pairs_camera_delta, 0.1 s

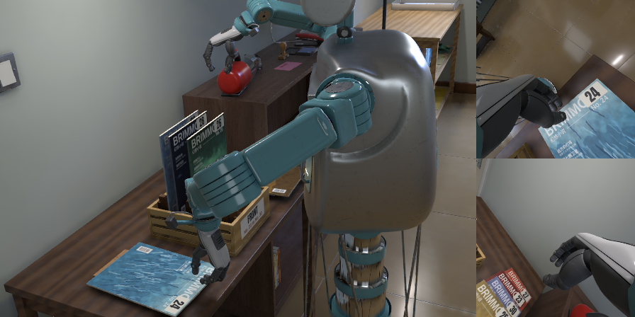R -60 -287 1739, -11 89 44, -98 -17 11, 30, tips 15 24 125, 21 69 126, 4 69 126. L -89 275 1302, -41 67 61, -76 -63 18, 12, tips 15 -33 124, 21 -60 126, 4 -60 126. Base. Camera 842, -6 -91 -41

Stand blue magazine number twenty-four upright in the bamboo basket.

R: position x=+0 y=+0 z=+0 grip=+1 thumb thumb_x=+0 thumb_y=+0 thumb_z=+0 index index_x=+0 index_y=+0 index_z=+0 middle middle_x=+0 middle_y=+0 middle_z=+0 | L: position x=+0 y=+2 z=+1 grip=+2 thumb thumb_x=+0 thumb_y=+3 thumb_z=+0 index index_x=+0 index_y=-3 index_z=+0 middle middle_x=+0 middle_y=-3 middle_z=+0 | base forward=+0 left=+0 turn_left=+0.0
